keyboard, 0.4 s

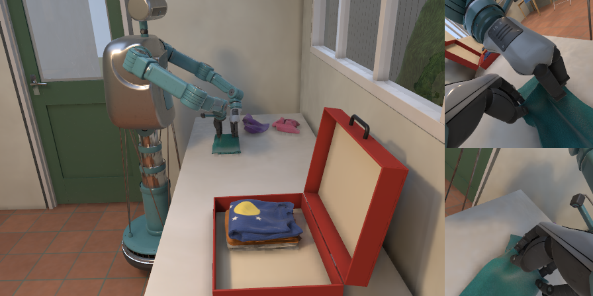R -51 681 1838, 0 100 -1, 1 1 100, 4, tips 15 38 123, 19 58 125, 4 58 124. L 33 681 1837, 0 100 0, 1 0 100, 4, tips 18 -39 123, 21 -58 125, 4 -57 124. Base. Camera 749, -2 38 92, 100 5 0

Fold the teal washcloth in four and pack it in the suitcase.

R> d7 r28 x4 L> d9 r28 x4 thumb 0 -1 -1 index 0 1 0 middle 0 1 0
